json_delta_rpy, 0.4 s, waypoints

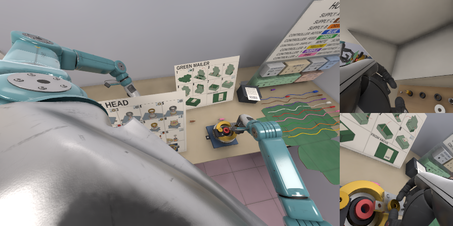R 518 -79 102, 0 0 -100, 96 27 0, 9, tips 17 30 106, 18 66 107, 7 44 69. L 281 461 106, 0 0 -100, 4 100 0, 11, tips 17 -28 107, 18 -66 107, 6 -44 74. Base. Head 39 58. Camera 85 44 674, 41 33 -85, 63 -78 0

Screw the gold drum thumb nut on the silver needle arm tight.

{"right": {"position": {"x": 0.9, "y": 0.1, "z": -1.6}, "rotation": {"roll": -0.3, "pitch": 0.4, "yaw": 31.3}, "grip": 0.13, "thumb": {"thumb_x": 0.1, "thumb_y": -1.0, "thumb_z": 0.0}, "index": {"index_x": 0.0, "index_y": 3.1, "index_z": 0.0}, "middle": {"middle_x": 0.0, "middle_y": 0.0, "middle_z": 1.5}}, "left": {"position": {"x": 0.3, "y": -0.3, "z": 0.1}, "thumb": {"thumb_x": 0.0, "thumb_y": 0.1, "thumb_z": 0.0}, "index": {"index_x": -0.1, "index_y": -0.4, "index_z": 0.1}, "middle": {"middle_x": -0.9, "middle_y": -0.1, "middle_z": -0.3}}, "base": {"forward": 0.0, "left": 0.1, "turn_left": 0.0}}
